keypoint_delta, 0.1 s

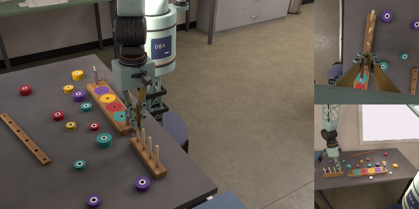R -79 657 874, 0 100 0, -88 0 -48, 9. Base. Camera 1574, -1 56 83, 100 1 0

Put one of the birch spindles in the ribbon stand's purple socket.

R500497500493501496507501504 B500500500
